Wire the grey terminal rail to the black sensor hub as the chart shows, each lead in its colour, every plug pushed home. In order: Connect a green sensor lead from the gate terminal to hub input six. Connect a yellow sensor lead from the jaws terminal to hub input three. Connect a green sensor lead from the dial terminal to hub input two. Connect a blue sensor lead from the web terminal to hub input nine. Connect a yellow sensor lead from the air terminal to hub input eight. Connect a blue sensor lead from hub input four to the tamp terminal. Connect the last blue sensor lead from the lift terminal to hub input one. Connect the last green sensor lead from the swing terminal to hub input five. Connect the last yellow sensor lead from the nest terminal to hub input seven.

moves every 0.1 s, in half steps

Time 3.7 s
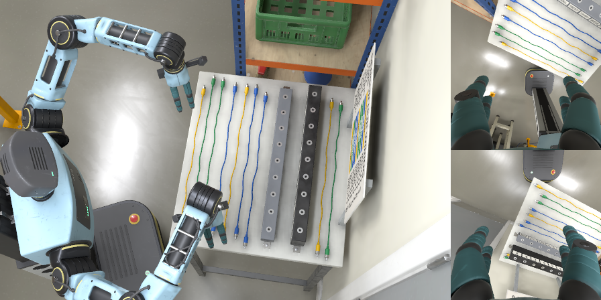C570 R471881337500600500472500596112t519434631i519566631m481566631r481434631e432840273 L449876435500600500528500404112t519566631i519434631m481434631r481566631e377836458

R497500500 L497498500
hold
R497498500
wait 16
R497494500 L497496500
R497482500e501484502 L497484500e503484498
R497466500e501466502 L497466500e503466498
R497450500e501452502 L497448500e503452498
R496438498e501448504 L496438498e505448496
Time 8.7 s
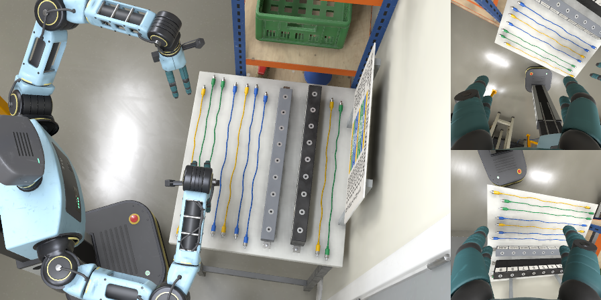C570 R464890363495597522503478598112t519434631i519566631m481566631r481434631e447858281 L449853435500600500528500404112t519566631i519434631m481434631r481566631e377811458

R491534519519530509500e490580500
R495524511515524507500e490556500
R496514505508514504500e493536500
R498504501504508502500
hold
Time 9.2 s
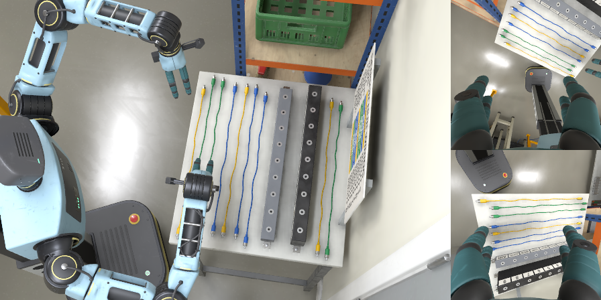C570 R463894366495595531518471594112t519434631i519566631m481566631r481434631e445870281 L449853435500600500528500404112t519566631i519434631m481434631r481566631e377812458

hold
R497500500
hold
hold
R496498498
hold
R496498498
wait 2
R497500500
R498502501503502500500
R498508504507510502500e494522502
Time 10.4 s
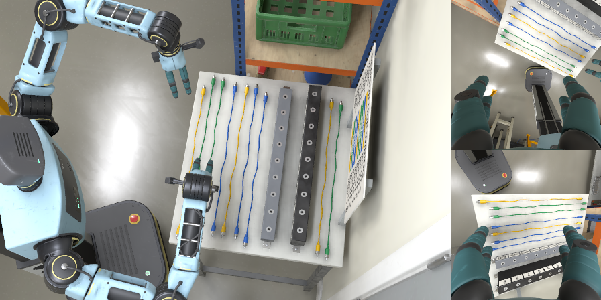C570 R463895366495595531519470594112t519434631i519566631m481566631r481434631e445870280 L449853435500600500528500404112t519566631i519434631m481434631r481566631e377812458

R499514506512520506500e487544502
R499522506517532510500e477566499
R505530504521546515500e466584498
R512540493523560518500e451596494
R522548479524572522500e436602490
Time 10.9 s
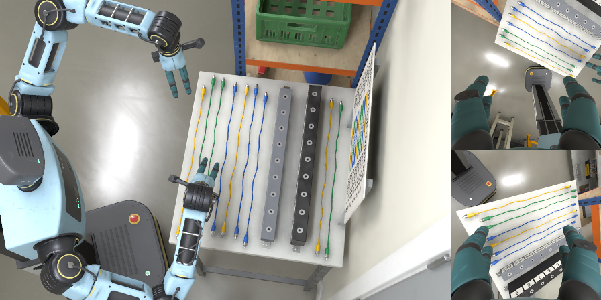C570 R464900367498590544547462580112t519434631i519566631m481566631r481434631e439885280 L449853435500600500528500404112t519566631i519434631m481434631r481566631e377812458

R528554460523580525500e421602483
R534562441520586525500e411596480
R534568421516588525500e405584478
R530572409510584525500e405570478
R522568407505576521500e413552479
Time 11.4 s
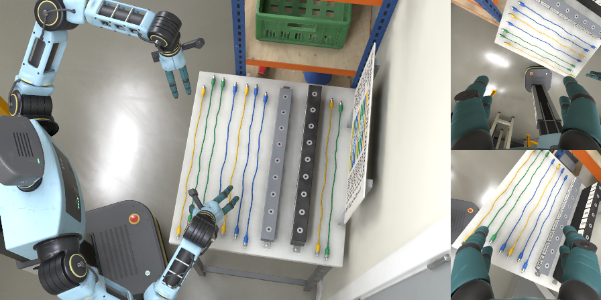C570 R472914354513583555591467527112t519434631i519566631m481566631r481434631e419906275 L449853435500600500528500404112t519566631i519434631m481434631r481566631e377812458

R516558417500564517500e428536483
R509542434498546511500e449522488
R503524460498526507500
R500510483497512502500
hold
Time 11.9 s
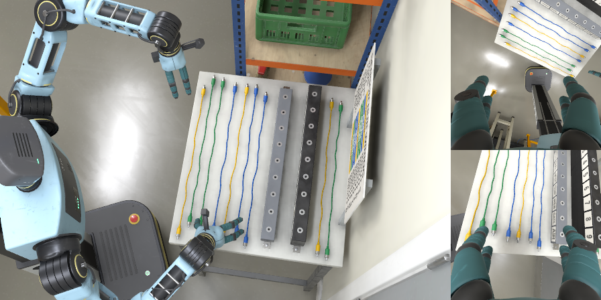C570 R475923340523584549597476495112t519434631i519566631m481566631r481434631e407911272 L449853435500600500528500404112t519566631i519434631m481434631r481566631e377812458

hold
hold
hold
hold
L498500497
L507510482492498499500
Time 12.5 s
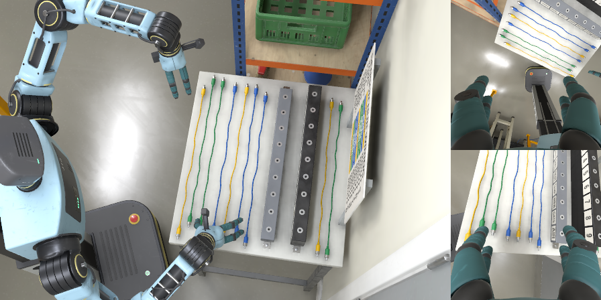C570 R475923340523584549597476495112t519434631i519566631m481566631r481434631e408911272 L449853435500600500528500404112t519566631i519434631m481434631r481566631e377812458

L523526451476494495500
L544546408456488495500
L561558366435478495500e551558510
L571558332413466499500e561580512
L577544313394450508500e562598514
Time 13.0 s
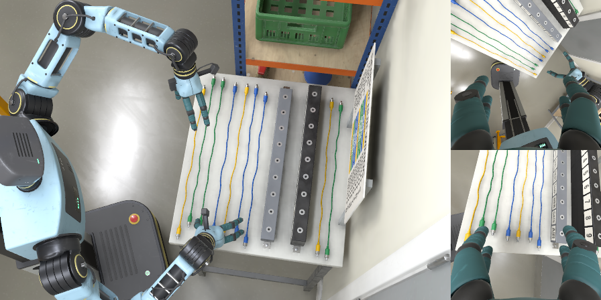C570 R475923340523584548597476495112t519434631i519566631m481566631r481434631e408911272 L461864407505590457542459419112t519566631i519434631m481434631r481566631e386820459

L580522318380436523500e558612512
L586500343374424537500e550624511
L591486384373418550500e539630509
L597486432380418560500e526630506
L594494476393424563500e514616502
